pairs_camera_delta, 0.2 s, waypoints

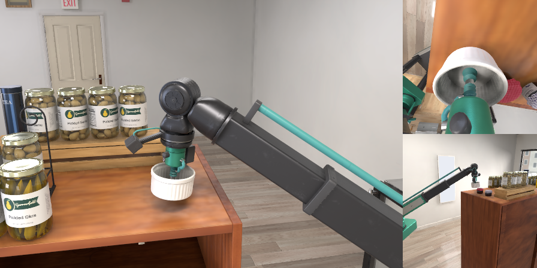R -60 111 753, -10 94 31, -70 -29 66, 0. Camera 1789, 0 -96 -28

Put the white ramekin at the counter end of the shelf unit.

position x=+22 y=+19 z=-6 rotation rx=+0.0 ry=+0.0 rz=-0.1
